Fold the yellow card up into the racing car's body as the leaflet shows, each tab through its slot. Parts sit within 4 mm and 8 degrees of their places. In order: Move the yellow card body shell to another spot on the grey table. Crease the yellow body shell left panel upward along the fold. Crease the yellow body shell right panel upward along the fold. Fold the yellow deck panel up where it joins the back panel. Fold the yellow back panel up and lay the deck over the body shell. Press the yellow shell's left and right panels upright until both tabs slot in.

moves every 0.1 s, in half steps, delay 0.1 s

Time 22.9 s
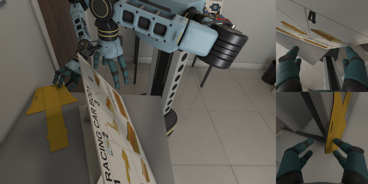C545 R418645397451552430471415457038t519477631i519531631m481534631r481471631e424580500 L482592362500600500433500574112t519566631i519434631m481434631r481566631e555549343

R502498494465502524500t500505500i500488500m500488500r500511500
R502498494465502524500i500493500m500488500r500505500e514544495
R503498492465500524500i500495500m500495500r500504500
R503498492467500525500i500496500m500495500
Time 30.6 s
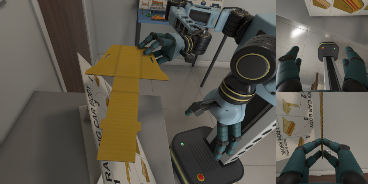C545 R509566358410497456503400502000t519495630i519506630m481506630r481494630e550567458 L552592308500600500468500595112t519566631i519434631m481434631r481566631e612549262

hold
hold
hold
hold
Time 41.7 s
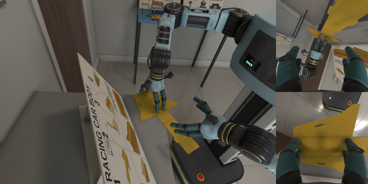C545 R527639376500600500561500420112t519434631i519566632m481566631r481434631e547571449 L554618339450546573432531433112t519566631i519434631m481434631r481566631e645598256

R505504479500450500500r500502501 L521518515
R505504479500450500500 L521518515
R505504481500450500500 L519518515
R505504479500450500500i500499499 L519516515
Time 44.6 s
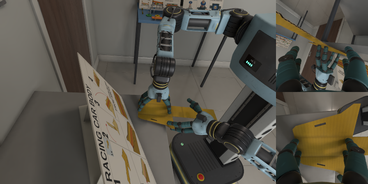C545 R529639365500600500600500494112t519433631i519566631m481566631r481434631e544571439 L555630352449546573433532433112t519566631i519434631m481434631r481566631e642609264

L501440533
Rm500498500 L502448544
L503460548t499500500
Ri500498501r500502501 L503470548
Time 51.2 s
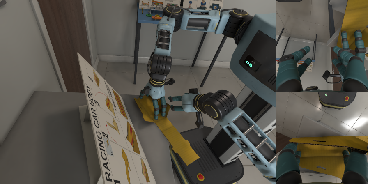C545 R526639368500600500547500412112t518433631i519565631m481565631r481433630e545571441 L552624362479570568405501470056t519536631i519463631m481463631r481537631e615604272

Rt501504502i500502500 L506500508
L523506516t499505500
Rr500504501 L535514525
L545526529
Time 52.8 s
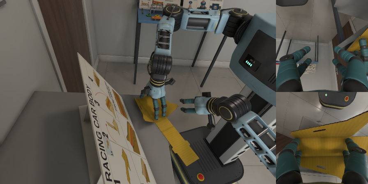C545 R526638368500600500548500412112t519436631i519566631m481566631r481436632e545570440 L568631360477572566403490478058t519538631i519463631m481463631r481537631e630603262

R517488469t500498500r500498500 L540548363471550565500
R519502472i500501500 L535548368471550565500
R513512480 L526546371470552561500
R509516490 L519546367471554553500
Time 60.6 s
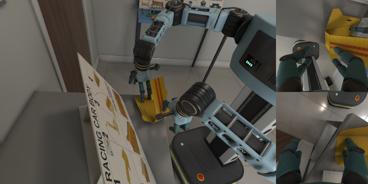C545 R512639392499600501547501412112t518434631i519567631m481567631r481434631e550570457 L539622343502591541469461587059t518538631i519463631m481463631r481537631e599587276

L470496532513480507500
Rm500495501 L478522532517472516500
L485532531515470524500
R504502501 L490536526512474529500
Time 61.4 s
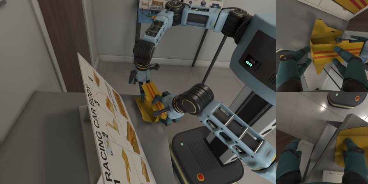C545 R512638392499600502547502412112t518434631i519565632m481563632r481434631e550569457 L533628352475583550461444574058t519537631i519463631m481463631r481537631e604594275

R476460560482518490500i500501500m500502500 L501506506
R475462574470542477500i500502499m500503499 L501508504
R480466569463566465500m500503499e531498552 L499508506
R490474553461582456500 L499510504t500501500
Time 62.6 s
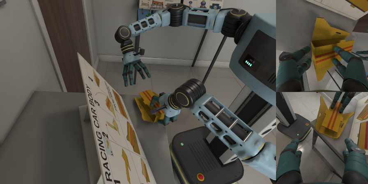C545 R511630394540562433419490442112t518434631i519566631m481566631r481434631e555577466 L532632354481591537457459581058t519537631i519463631m481463631r481537631e597592281

R543518420493530468500
R542512424
R541506431
R531502448
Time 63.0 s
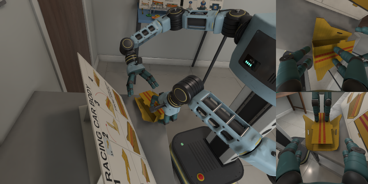C545 R517633383539554426411501454112t518434631i519566631m481566631r481434631e556580465 L532632353482592535457461581057t518537631i519463631m481463631r481537631e597591281

R523500464
R513500480
Lt500501500
R505498497 Lt501501501
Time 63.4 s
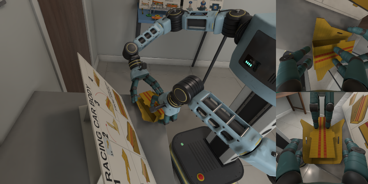C545 R520633377539554426412501453112t518434631i519566631m481566631r481434631e555580464 L532632353482592535457461581057t518537630i519463631m481463631r481537631e597591282

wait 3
Lt500499500
R503498497 L504500499
L505500497
hold
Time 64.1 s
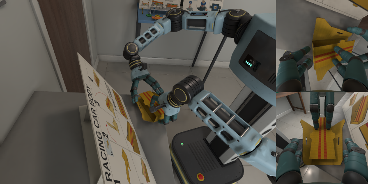C545 R520633376539554426412500453112t518434631i519566631m481566631r481434631e555580464 L532632353482592535457461581058t519537631i519463631m481463631r481537631e597591281

hold
Lt499499499
hold
hold
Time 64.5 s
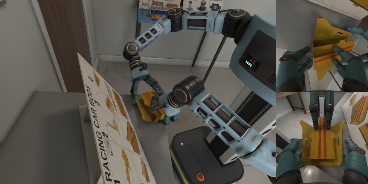C545 R521633376539554426412500453112t518434631i519566631m481566631r481434631e555580464 L532632353482592535457461581057t518536631i519463631m481463631r481537631e597591281

hold
hold
R505498497500502500500t500511500i500488500m500488500r500511500 L502502500
R507498496t500512500 Lt500501501
Rt500510499i500490500m500496500r500503500 L502504500
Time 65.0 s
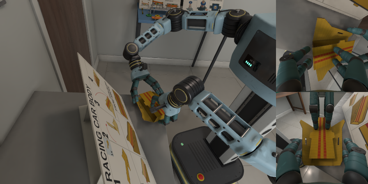C545 R521633376539554425411500454098t518443632i519558632m481561631r481439631e555580465 L532632353482592535457461581057t518537631i519463631m481463631r481537631e597591281

R507500497500502500500t500500501i500495502m500491503r500508503 L502504499
Rt500509503i500480504m500475505r500524505 L502506499t501500500
Rt500520504i500464502m500458503r500542503 L502506499
Rt500524502i500461498m500454500r500546500
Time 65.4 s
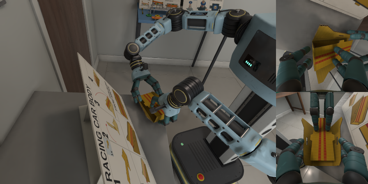C545 R521633376538554425411500455069t518454635i519539635m481548634r481452635e556580465 L533633353482592535457461581058t519537631i519463631m481463631r481537631e597592281

Rt500521498i500467492m500459493r500542493
Rt500484496i500528496m500511496r500489495
R502504499m500513495r500487494
R502504499m500514495r500485494
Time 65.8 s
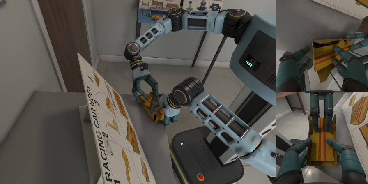C545 R521633376538554425411500455067t518454633i519537633m481550632r481451632e556580465 L533633353482592535457461581058t519538631i519463631m481463631r481537631e597592281

R502502499i500516498m500509496r500490496
R502500499r500495498
hold
Rm500498501r500501501 Lt499499500
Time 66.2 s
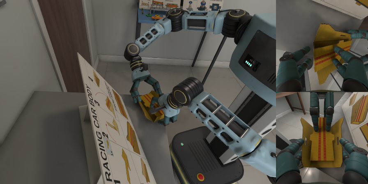C545 R521633376538554425411500455089t518447631i519553631m481559628r481441628e556581465 L533633353482592535457461581058t519538631i519463631m481463631r481537631e597592281

Rm500497502r500503502
Rm500495502r500504502
Rm500495502r500505502
Rm500494502r500506502
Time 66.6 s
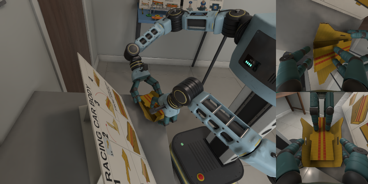C545 R521634376538554425411500455090t518447631i519553631m481557630r481442630e556581465 L532633353482592535457461581058t518537631i519463631m481463631r481537631e597592281

Rm500494502r500507502
Rm500493502r500507502
Rr500507502
Rm500494501r500507501 Lt501500500
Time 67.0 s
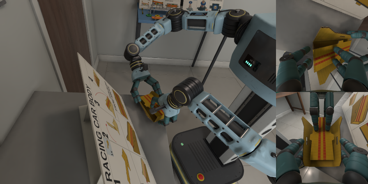C545 R521633376538554425411500455090t518447631i519553631m481554631r481445631e556581465 L532633353482592535457461581058t518537631i519463631m481463631r481537631e597592281

Rr500506501
Rm500495501r500506501
hold
hold
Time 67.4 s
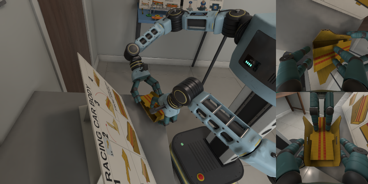C545 R521633376538554425411500455090t518447631i519553631m481553631r481447631e556581465 L532633353482592535457461581058t519537631i519463631m481463631r481537631e597592281

L499498504496500499500
L498496508491500496500
L495494513487500495500
L495492513487500495500
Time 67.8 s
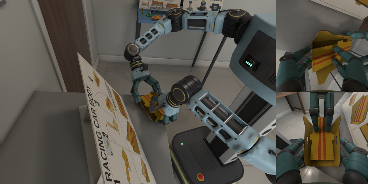C545 R521633376538554425411500455090t518447631i519553631m481553631r481447631e556580465 L532633354484594531456465583058t519537631i519463631m481463631r481537631e595590284

L498494510491500496500
hold
hold
Rr500504501
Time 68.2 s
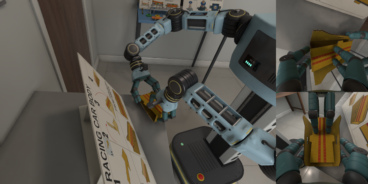C545 R521633376538554425411500455090t518447631i519553631m481553631r481447631e556580465 L531632356486595527456469584058t519537631i519462631m481462631r481537631e593589287

Lm500501500
Rt500504500i500496500m500498500r500502500
R502498499t500507501i500489501m500489501r500511501 L502500500m500502500
Rt500516501i500474500m500473500r500527500 L501502502
Rt500524499i500462496m500459496r500541496
Rt500496499i500507499m500502499r500499499 Lm500502501
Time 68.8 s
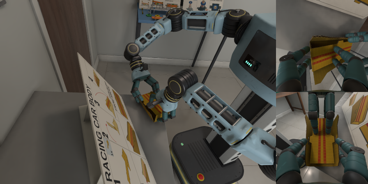C545 R521633376538554425411500455051t518463632i519530632m481543632r481457632e556580465 L531633356486595527456469584058t519537631i519462631m481462631r481537631e593589287

Rm500508499r500493499 Li500501501
Rm500508498r500492498 Lm500503501
R502498499m500505499r500495499 Li500501500
Lm500502500
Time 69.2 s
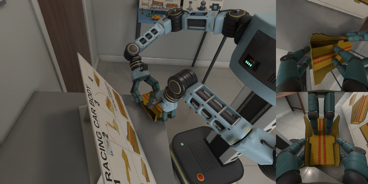C545 R521633376538554425411500455080t518451631i519548631m481552630r481448630e556580465 L531633356486595527456469584058t519537631i519463631m481463632r481537631e593589287

Rm500499500 L502500499
Rr500502501
Rm500496501r500503501 Lt499500500m500501499
Rt500505500i500494500m500497501r500503501
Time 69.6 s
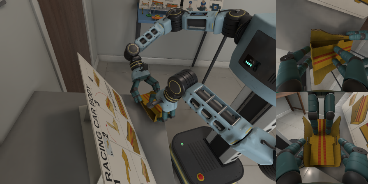C545 R521633376538554425411500455081t518451631i519549631m481553630r481447630e556580465 L531633356486595527456469584057t519537631i519463631m481464631r481537631e593589287

Rt500512500i500488500r500502501 L502500500
Rt500502500i500496500m500493501r500506501 L502502500
Rt500507500i500486500m500478501r500521501
Rt500516498i500472496m500462497r500538497
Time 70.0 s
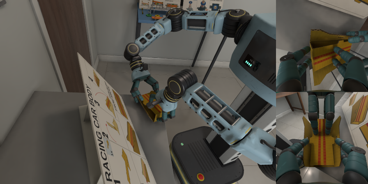C545 R521633376538554425411500455061t518460631i519537631m481545631r481454631e556580465 L531633356486595527456469584057t518537631i519463631m481464631r481537631e593589287

Rt500526496i500460490m500453491r500548492
Rt500518497i500471492m500462492r500538492
Rt500490501i500518502m500499499r500502499 Lt501500500m500501500
Ri500529506m500499499 Lm500499500
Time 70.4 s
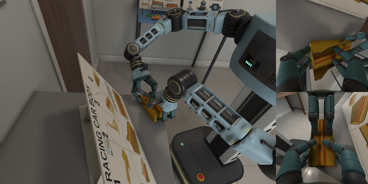C545 R521633376538554425411500455029t518472630i519518628m481539631r481461631e556580465 L531633356486595527456469584058t518537631i519463631m481464631r481537631e593589287

Rr500502499 Lm500499500
Rr500504499
Rm500496500
Rm500495500r500505500
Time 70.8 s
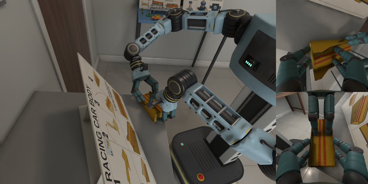C545 R521633376538554425411500455057t518463631i519537631m481539631r481461631e556580465 L531633356486595528456469584058t518537631i519463631m481463631r481537631e593589287

Rr500505500
Rm500494500r500506500
hold
Rm500493500
Rr500507500 Lt499500500
Rm500492500
hold
Rm500492500r500508500
Rm500491500
Rt500493500i500507500m500497500r500502501
Rt500483500i500516500m500509501r500490501
Rt500485500i500515500m500512501r500488501
Rm500513500r500488500 Lt501499500
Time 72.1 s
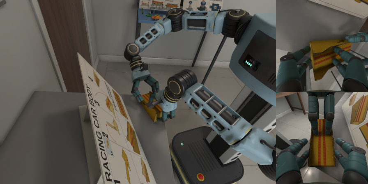C545 R521633376538554425411500455085t518448631i519550631m481547632r481452632e556580465 L531633356486595528456469584058t518537631i519463631m481463631r481537631e593589287

hold
Rm500504499r500496499
L502498499
L502492499
L503484497
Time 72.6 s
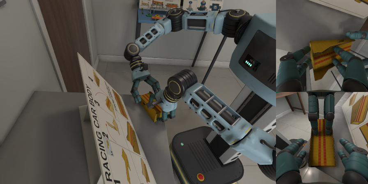C545 R521633376538554425411500455089t518447631i519553631m481553631r481447631e556580465 L531633356486595527456469584057t519537631i519463631m481463631r481537631e593589287

L503472497
R501496502 L503462495
R490484524e499486504 L506452491t500501500
R476470550 L509444486
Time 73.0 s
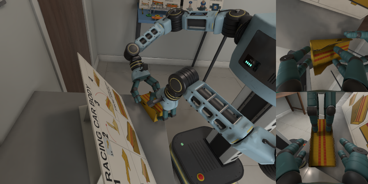C545 R521633376538554425411500455089t518447631i519553631m481553631r481447631e556580465 L531629356486595527456469584057t519537631i519463631m481463631r481537631e592587286

R468450567 L513432478
R468432567 L517420469
R471412561 L521406462
R476402552 L522402458
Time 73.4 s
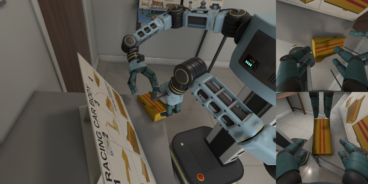C545 R515623388538554425411500455089t518447631i519553631m481553631r481447631e558575469 L534615351485595528456469584058t519537631i519463631m481463631r481537631e593582282

R484424535 L518428467
L510462482
hold
hold
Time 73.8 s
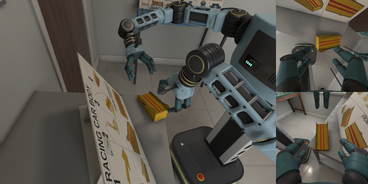C545 R513613393538554425411500455089t518447631i519553631m481553631r481447631e558573471 L535606347486595528456469584058t519537631i519463631m481463631r481537631e594578280

hold
R504498499 L504498499
hold
hold
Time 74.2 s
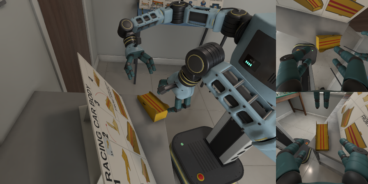C545 R513613393538554425411500455089t518447631i519553631m481553631r481447631e558573471 L536606347486595527456469584058t519537631i519463631m481463631r481537631e594578280

hold
hold
hold
hold
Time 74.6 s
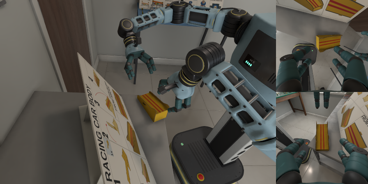C545 R513613393538554425411500455089t518447631i519553631m481553631r481447631e558573471 L536606347486595527456469584058t519537631i519463631m481463631r481537631e594578280

hold
hold
hold
hold
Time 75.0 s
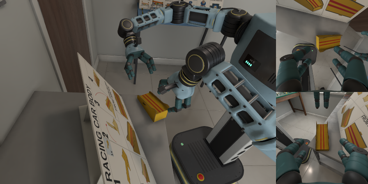C545 R513613393538554425411500455089t518447631i519553631m481553631r481447631e558573471 L536606347486595527456469584058t519537631i519463631m481463631r481537631e594578280

done
